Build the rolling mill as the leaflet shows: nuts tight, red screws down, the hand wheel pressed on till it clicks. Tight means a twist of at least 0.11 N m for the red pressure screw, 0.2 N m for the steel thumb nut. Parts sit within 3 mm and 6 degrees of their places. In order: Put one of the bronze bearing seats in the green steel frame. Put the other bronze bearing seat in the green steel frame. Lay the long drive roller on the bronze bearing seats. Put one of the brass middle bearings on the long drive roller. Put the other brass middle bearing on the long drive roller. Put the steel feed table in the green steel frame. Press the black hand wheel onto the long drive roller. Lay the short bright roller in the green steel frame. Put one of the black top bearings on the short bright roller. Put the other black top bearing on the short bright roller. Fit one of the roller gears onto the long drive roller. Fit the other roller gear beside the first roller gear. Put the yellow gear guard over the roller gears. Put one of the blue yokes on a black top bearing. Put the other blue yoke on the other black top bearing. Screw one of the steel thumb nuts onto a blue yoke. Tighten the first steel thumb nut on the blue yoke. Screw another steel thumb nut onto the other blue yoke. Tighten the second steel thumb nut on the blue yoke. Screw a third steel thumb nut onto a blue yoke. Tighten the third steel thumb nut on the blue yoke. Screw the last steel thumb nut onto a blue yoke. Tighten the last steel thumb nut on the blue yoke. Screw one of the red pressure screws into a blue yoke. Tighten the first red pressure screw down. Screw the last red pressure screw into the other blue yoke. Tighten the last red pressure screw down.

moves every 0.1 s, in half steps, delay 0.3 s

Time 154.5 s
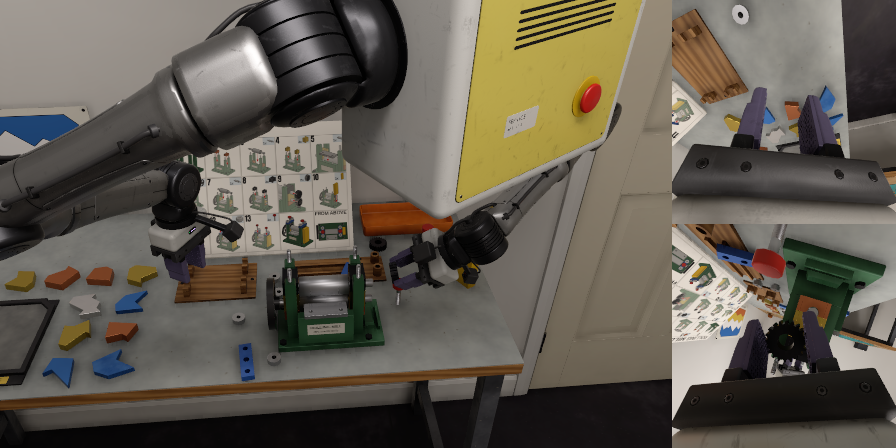C535 R529682464420557520511545412037e620618506 L435664447500600500457500410035e406586377

R471516495
R484504500
hold
hold
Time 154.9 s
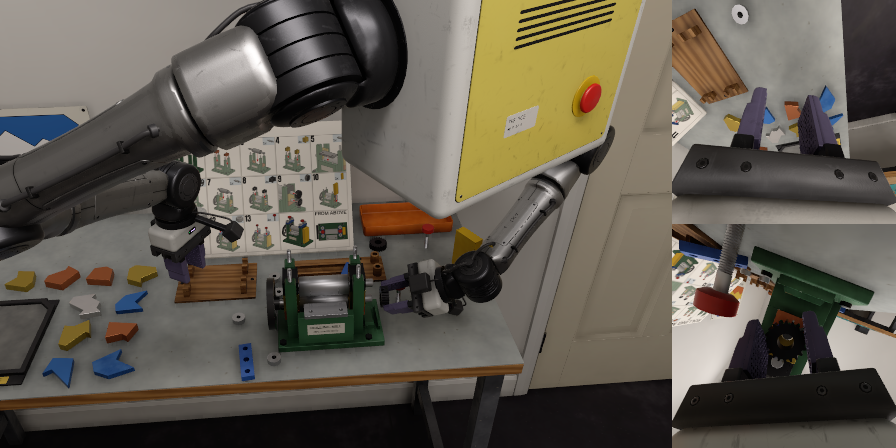C535 R523692460413545520506550414037e616626496 L434664447500600500457500410035e406586377

hold
R494498499
R485498498500498500500
R480498498
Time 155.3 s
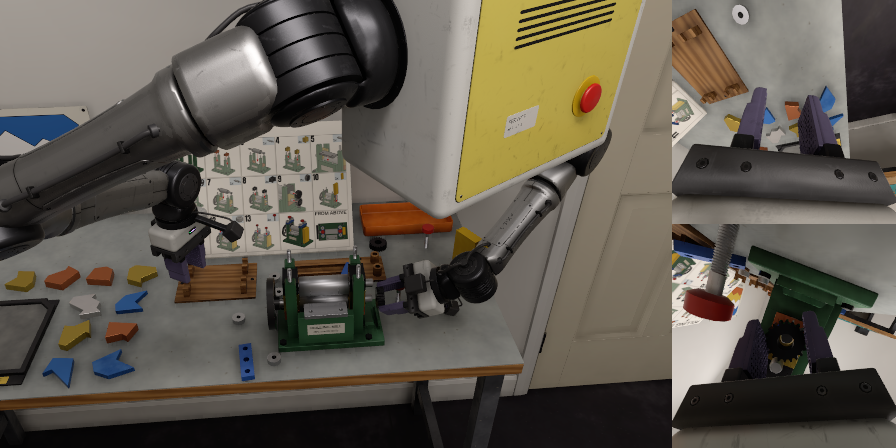C535 R522692460413546520507550414037e614627496 L435664447500600500456500410035e406586377

R480500498
R480500498
R482500499
R489500498
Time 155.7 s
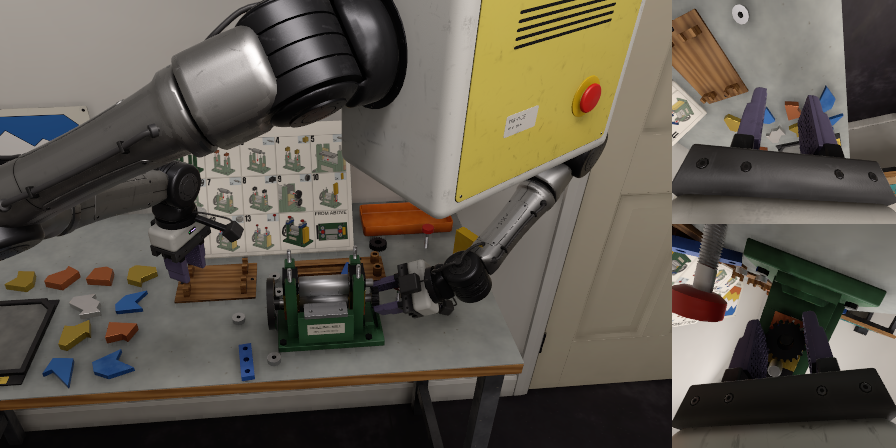C535 R519692460413546519507550414037e613627496 L435664447500600500457500410035e406586377

hold
hold
hold
hold
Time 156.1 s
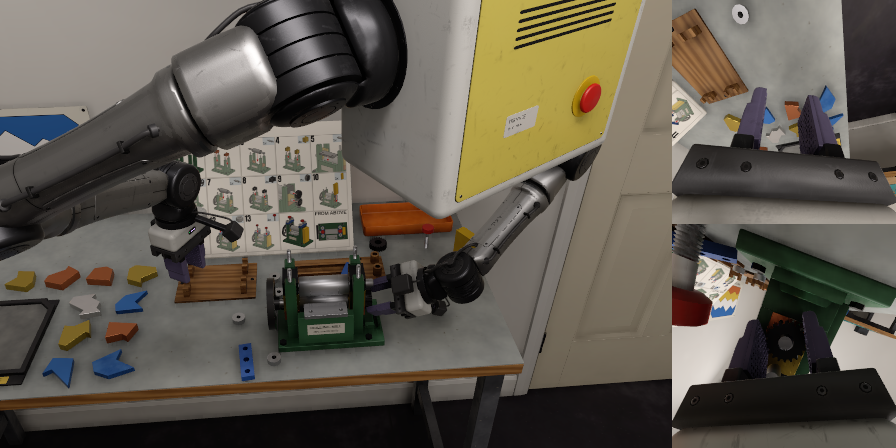C535 R516692460413546519507550414037e610628495 L435664447500600500457500410035e406586377

hold
hold
hold
R498500499500500500514
R498500499500500500506
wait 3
R500500500
hold
